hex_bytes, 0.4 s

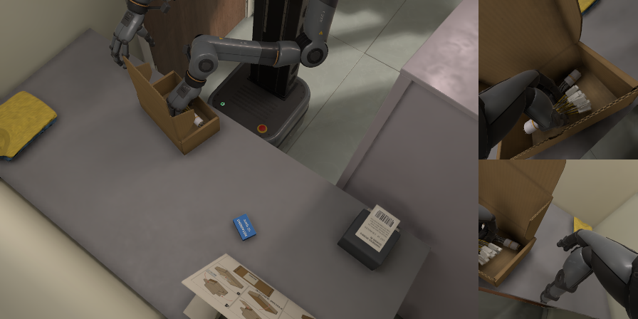R -311 1003 876, 7 100 -7, -71 0 -70, 96, tips 17 -13 122, 29 104 124, 6 107 125, -18 107 121. L -170 1106 737, 3 99 10, 75 -9 65, 33, tips 16 -16 123, 25 -68 125, 6 -63 123, -14 -59 121. Base. Camera 1146, 1 89 45, 100 -1 0

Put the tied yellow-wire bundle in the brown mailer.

8008008008008008000008008008008008008008008008008008008008008008008008008009AF7EC9288288077578238007A680E8047C7807800800800
